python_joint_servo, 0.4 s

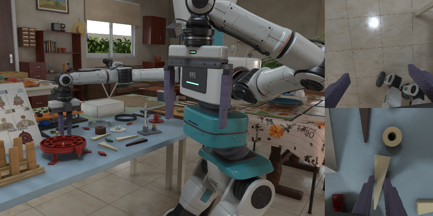R joints 85 36 -85 52 86 -89 88, 606 -338 28, 0 0 -100, -95 -32 0, 21. L joints 143 74 -113 102 -70 115 -116, 360 420 271, 0 0 -100, 56 -83 0, 128. Torso joints 293. Base. Camera 680 1008 427, -37 -91 -20, -93 37 3
right.servo_j([1.480, 0.621, -1.490, 0.913, 1.496, -1.548, 1.537])
right.gripper.move(0.021)
left.servo_j([2.504, 1.296, -1.966, 1.775, -1.216, 2.015, -2.031])
left.gripper.move(0.128)
torso.move(0.293)
base.move(0.000, 0.000, 0.000)

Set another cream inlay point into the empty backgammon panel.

right.servo_j([1.575, 0.780, -1.462, 1.126, 1.525, -1.670, 1.570])
right.gripper.move(0.012)
left.servo_j([2.519, 1.289, -1.976, 1.769, -1.209, 2.018, -2.031])
torso.move(0.290)
